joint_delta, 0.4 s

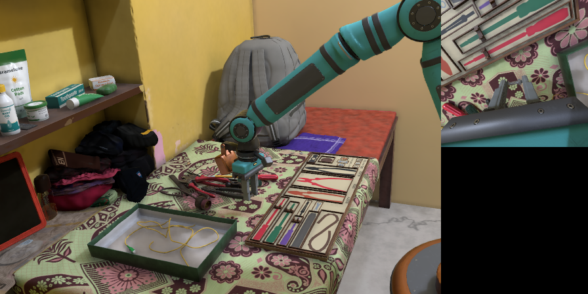R joints 36 16 112 0 52 16, 607 -389 71, 0 0 -100, 78 63 0, 32. Base. Camera 931 830 725, -18 -91 -36, -97 23 -8

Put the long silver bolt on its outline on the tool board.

R503490495500515502497 B500500500
